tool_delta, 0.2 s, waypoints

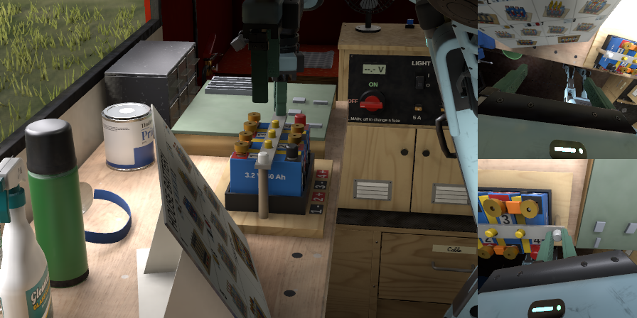R 75 523 1519, -1 100 0, -10 0 100, 17. L 34 325 1059, 0 100 0, 17 0 99, 110. Base. Camera 669, -1 39 92, 100 2 0

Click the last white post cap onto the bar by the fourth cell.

R500500497500500500483 L500500500 B500500500
